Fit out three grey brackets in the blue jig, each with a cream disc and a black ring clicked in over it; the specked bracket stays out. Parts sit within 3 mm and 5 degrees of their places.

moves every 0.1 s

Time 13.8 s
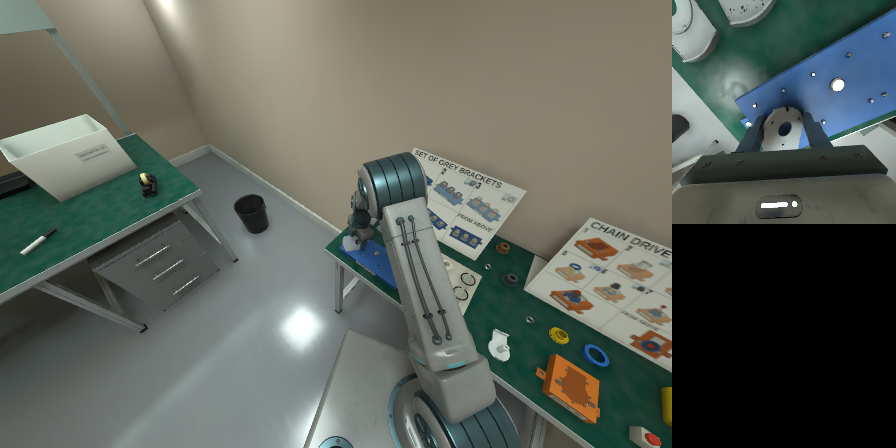C550 R526685382500600500544500410054e526561323

hold
hold
R501500500500500500522
R501500501
hold
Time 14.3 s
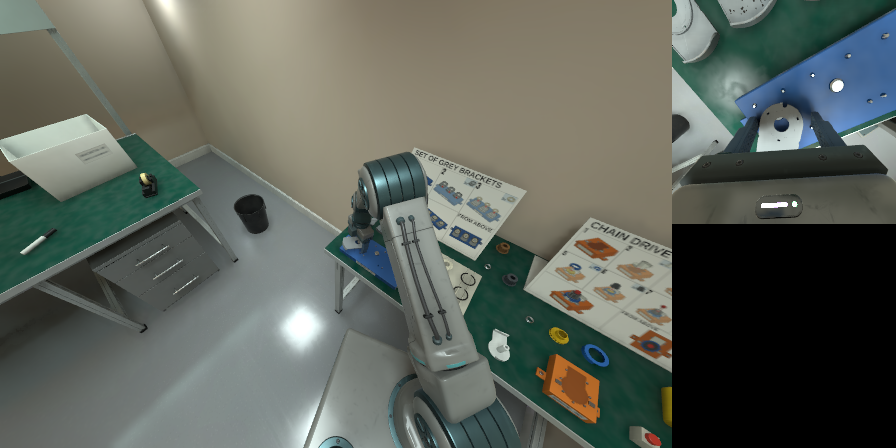C550 R526685382500600500544500410076e526561323

hold
hold
hold
hold
R500495500501504498500
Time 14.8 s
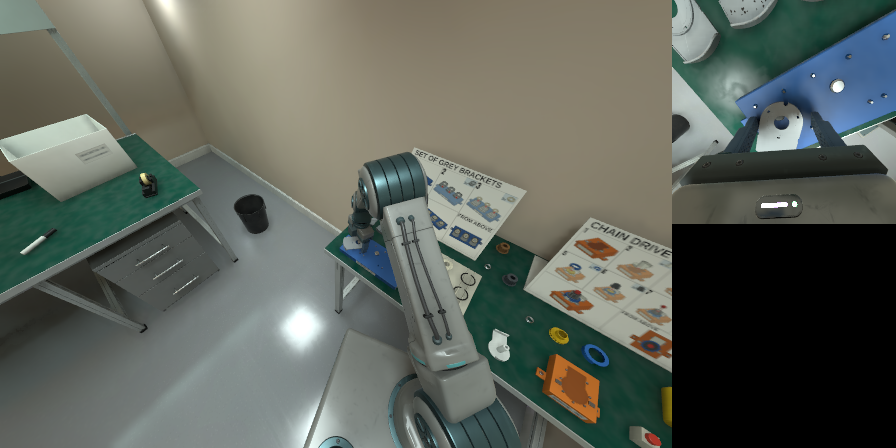C550 R526685382500600500544500410076e526562324

R500491501502508494500
R499492500503510487500
R499496500504510481500
R499498501505510478500
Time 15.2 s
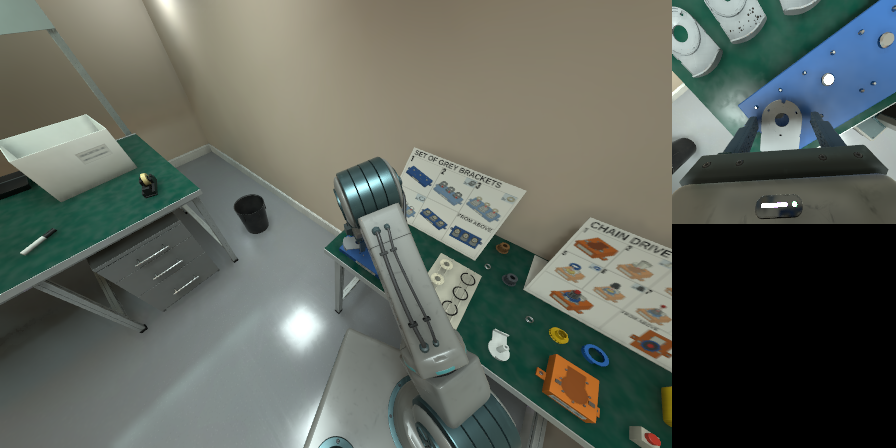C550 R526682382517598503531497405076e512563319

R499497501507511478500
R500497500508509477500
R500497500507506476500
R500498500506504475500
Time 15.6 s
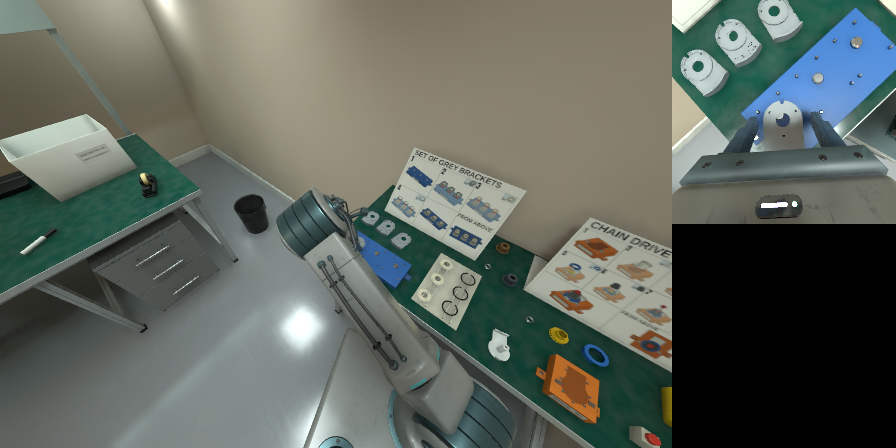C550 R525681383549587508518499402076e490575310

R499499500505502474500
R499499500505500474500
R499499500505499475500
R500499500504499475500
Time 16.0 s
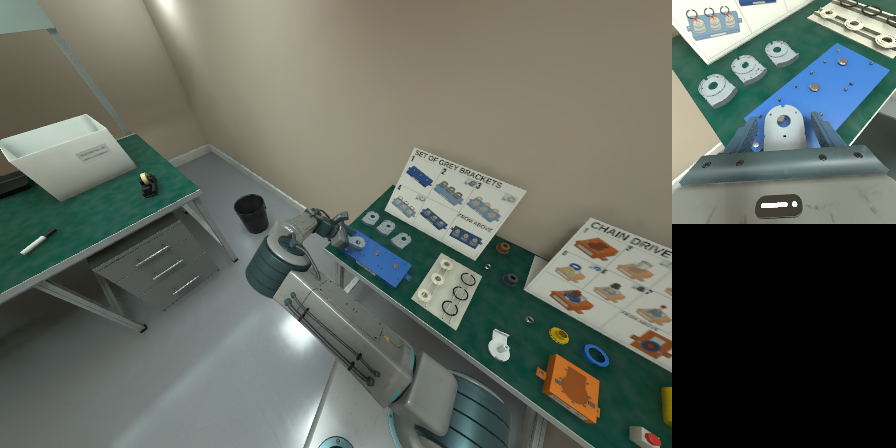C550 R525680383577563513516500401076e475595303

R499500499504500475500
R499501499504500475500
R499501500504500477500
R500500500503500484500
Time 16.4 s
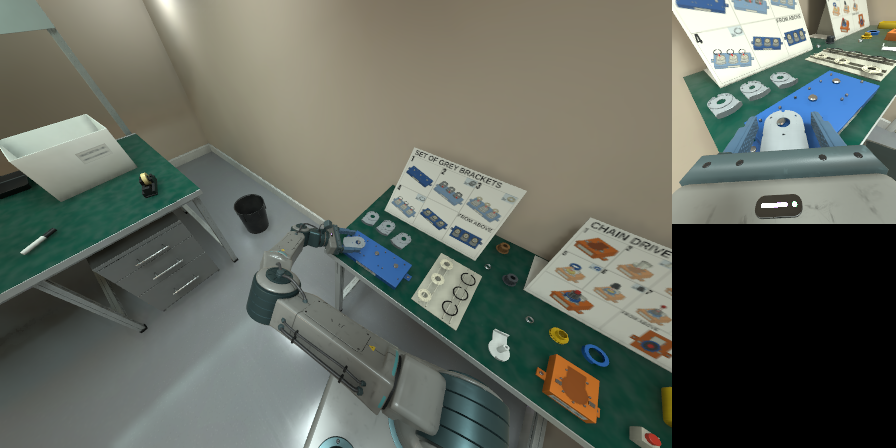C550 R524680383593535515516500401076e470617298

R500500500501500490500
R500500500500500495500
R500501500500500497500
hold
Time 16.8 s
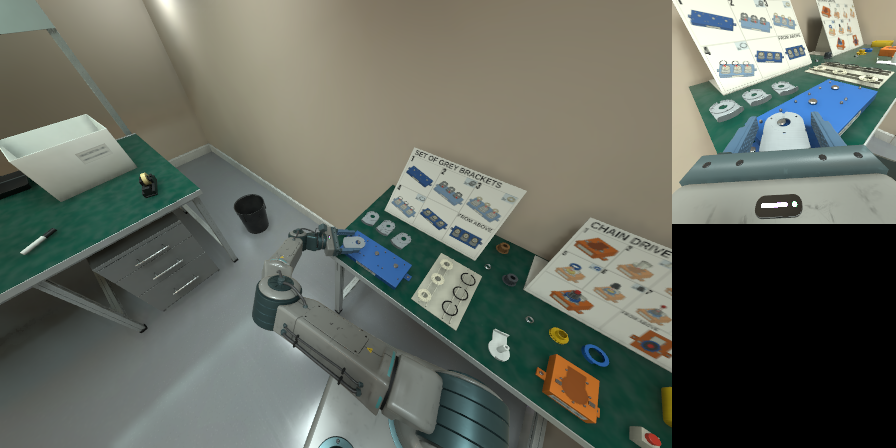C550 R523680383597521516516500401076e470623298

hold
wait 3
R501501499
R501503499
R500504500
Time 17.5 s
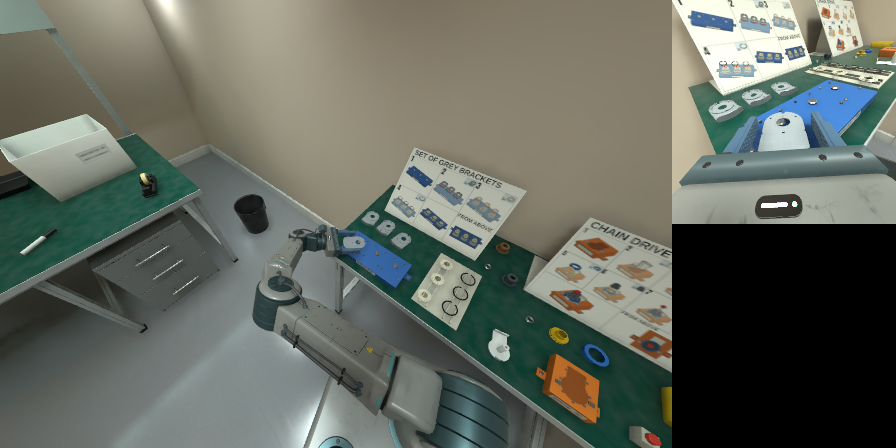C550 R524681383597521516516500401076e470623298

R500503500
R500502500
hold
hold
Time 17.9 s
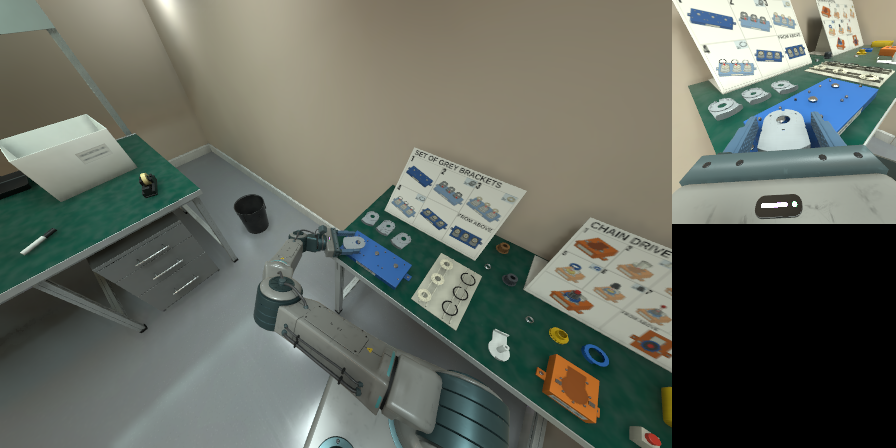C550 R523682383597521516516500401076e470624298

R501500500500500500480
hold
hold
hold
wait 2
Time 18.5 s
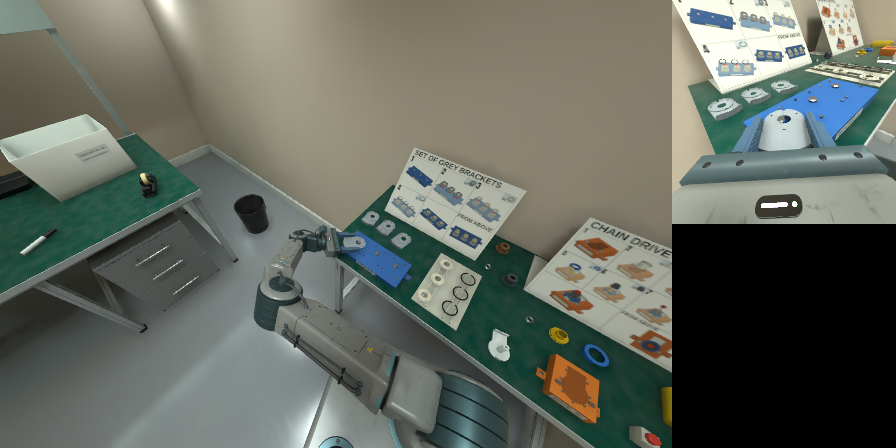C550 R524682383597521516516500401060e470624298

R500490500497499500500
R500481500493498499500
R500480500484494498500
R500486500475489496500
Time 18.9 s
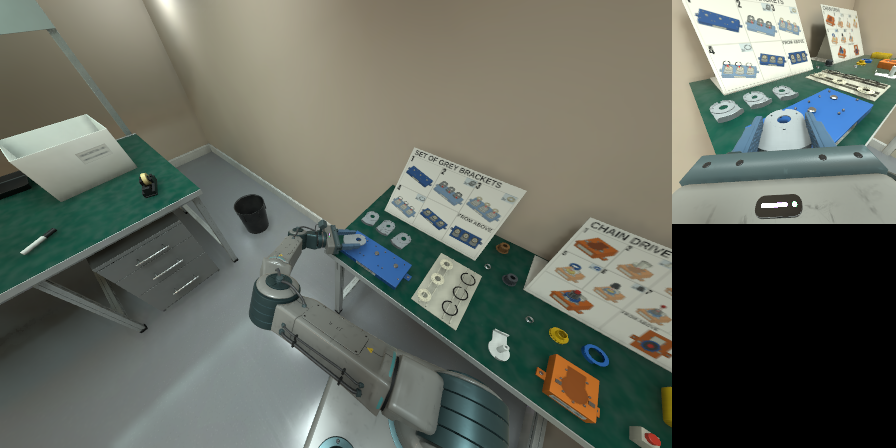C550 R524677383596521516518492402060e469618298

R500490499471487495500
R500492499471486494500
R501494500471486494500
R501495500471486493500
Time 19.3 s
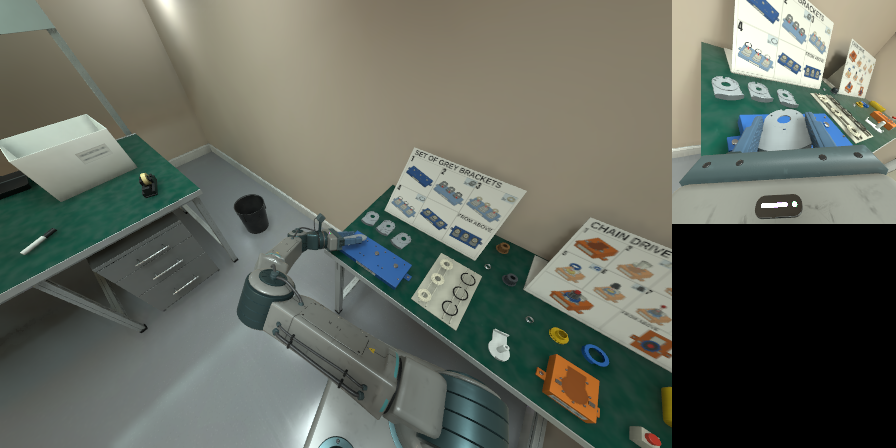C550 R524673383594523527535446423060e468609295

R501495499471486491500
R500496499472486490500
R500497500472485490500
R501497500472485489500
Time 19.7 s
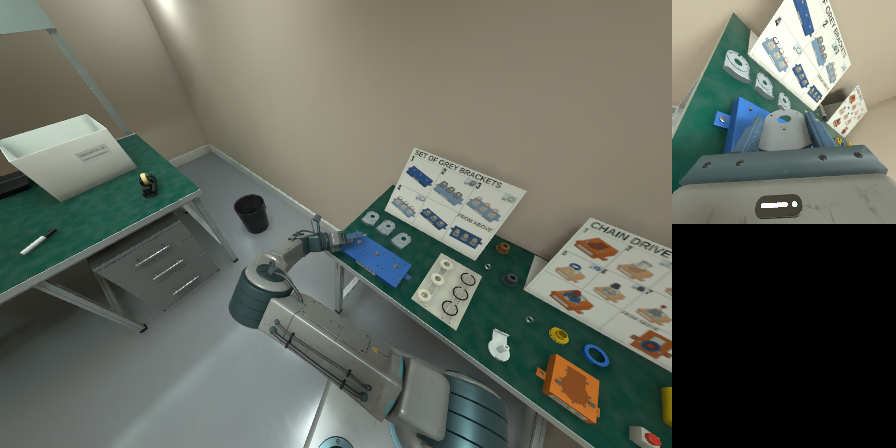C550 R524671382590524537538416461060e468601293

R501497499473486489500
R500498500473486488500
R500499500473485487500
R501499499474485486500
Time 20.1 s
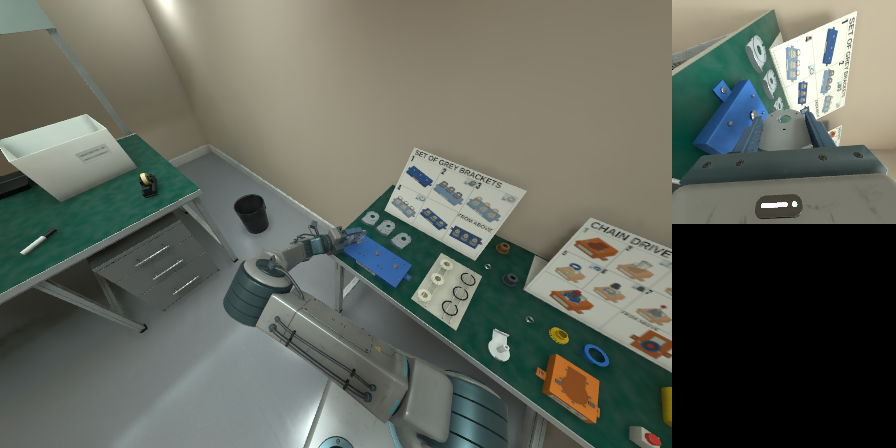C550 R524670382585525546524403506060e468595292

R501500499475485486500
R501501500475485485500
R501501500475485484500
R501502499475485484500
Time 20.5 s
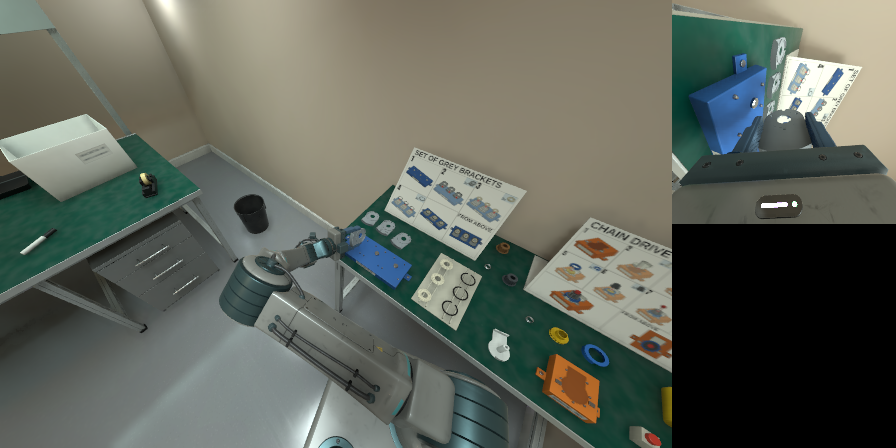C550 R525671382580525555497411545060e469591291

R500502499476485483500
R501503500476485482500
R501503500477485482500
R501504499478485482500
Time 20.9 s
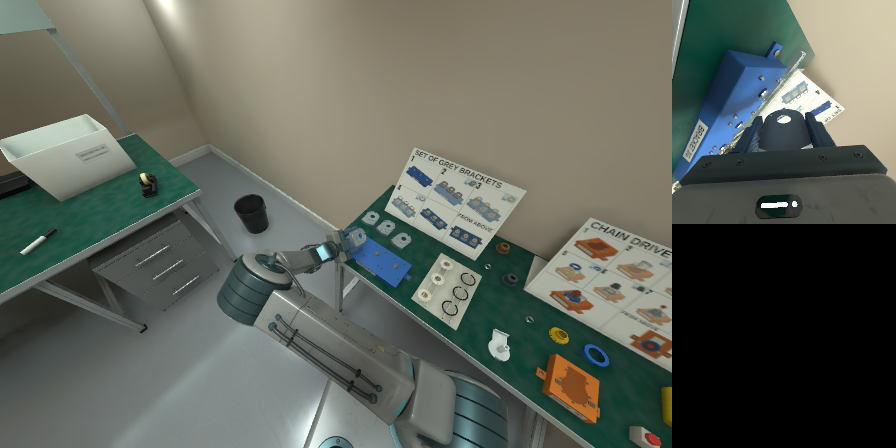C550 R525672382573526563464437569060e469589291

R500503499479484481500
R500504499479484480500
R501505499480485479500
R501506499482487480500
